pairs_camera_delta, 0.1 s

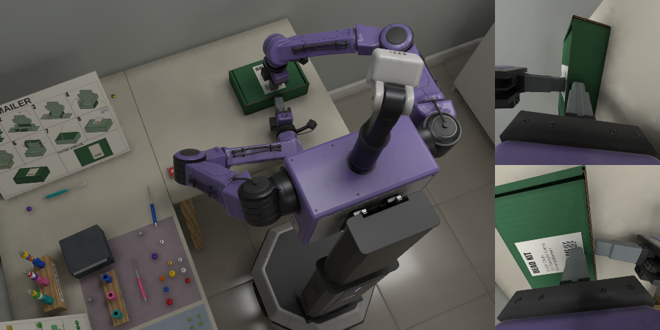R 89 -265 1693, -1 38 92, 39 85 -35, 0. L 105 -214 1700, -13 -80 59, 3 59 81, 0. Base. Camera 2321, 0 -40 -91

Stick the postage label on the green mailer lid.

R: position x=+3 y=-4 z=-16 rotation rx=-0.9 ry=+0.4 rz=-0.4 grip=+1 | L: position x=+0 y=+9 z=-9 rotation rx=-0.2 ry=+0.0 rz=+0.0 grip=+1 | base forward=+0 left=+0 turn_left=+0.0
